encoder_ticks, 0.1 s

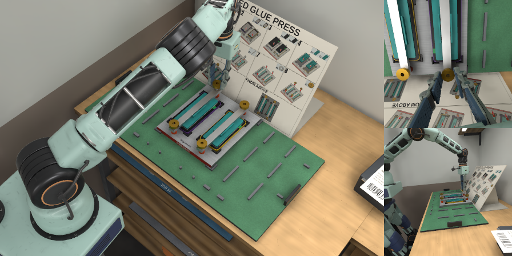R joints 26 59 44 72 -41 65 -164, 641 -19 94, 0 0 -100, -9 100 0, 28. Torso joints 414. Base. Camera -250 -516 1137, 52 34 -78, 56 -83 1
2339,2720,2546,2871,1581,2782,182,28,414,0,0,2048

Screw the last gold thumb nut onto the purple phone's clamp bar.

2340,2721,2545,2875,1580,2778,184,20,414,0,0,2048
